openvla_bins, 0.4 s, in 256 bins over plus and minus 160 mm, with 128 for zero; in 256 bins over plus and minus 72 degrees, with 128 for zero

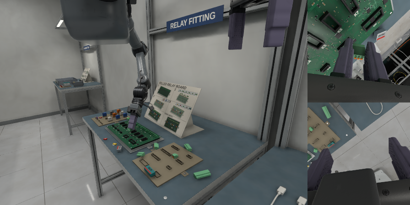R 193 -119 319, 4 96 28, 13 27 -95, 94. L -124 136 899, -21 93 -30, -14 -34 -93, 21. Base. Camera 443, -4 -96 -28

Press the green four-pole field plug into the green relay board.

128 128 128 128 128 128 255 145 112 191 158 83 149 0 128 128 128
